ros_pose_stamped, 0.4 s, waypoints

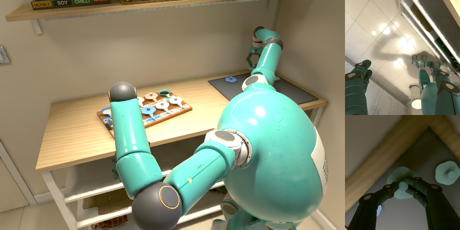R 220 -849 952, 4 -15 -99, -99 -11 -2, 10, tips 0 -15 145, 12 12 146, -12 12 146. L 323 359 1056, 1 0 -100, 0 -100 0, 126, tips 0 75 145, 12 -74 147, -12 -74 147. Base. Camera -62 750 1578, 43 -71 -56, -87 -49 -4
right_pose: {position: {x: 0.2203, y: -0.8492, z: 0.9520}, orientation: {x: 0.741, y: -0.667, z: 0.065, w: 0.042}}
right_gripper: {position: 0.0096}
right_thumb: {thumb_x: 0.0000, thumb_y: -0.0149, thumb_z: 0.1448}
right_index: {index_x: 0.0115, index_y: 0.0115, index_z: 0.1461}
right_middle: {middle_x: -0.0115, middle_y: 0.0122, middle_z: 0.1464}
left_pose: {position: {x: 0.3231, y: 0.3588, z: 1.0558}, orientation: {x: -1.000, y: -0.001, z: -0.003, w: 0.002}}
left_gripper: {position: 0.1261}
left_thumb: {thumb_x: 0.0000, thumb_y: 0.0751, thumb_z: 0.1454}
left_index: {index_x: 0.0115, index_y: -0.0741, index_z: 0.1465}
left_middle: {middle_x: -0.0115, middle_y: -0.0741, middle_z: 0.1465}
base: {forward: 0.0000, left: 0.0000, turn_left: 0.000}

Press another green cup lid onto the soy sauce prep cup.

right_pose: {position: {x: 0.3094, y: -0.7345, z: 0.9634}, orientation: {x: 0.754, y: -0.654, z: 0.050, w: 0.032}}
right_gripper: {position: 0.0000}
right_thumb: {thumb_x: 0.0000, thumb_y: -0.0010, thumb_z: 0.1387}
right_index: {index_x: 0.0115, index_y: 0.0017, index_z: 0.1420}
right_middle: {middle_x: -0.0115, middle_y: 0.0012, middle_z: 0.1422}
left_pose: {position: {x: 0.3232, y: 0.3589, z: 1.0556}, orientation: {x: -1.000, y: -0.001, z: -0.003, w: 0.002}}
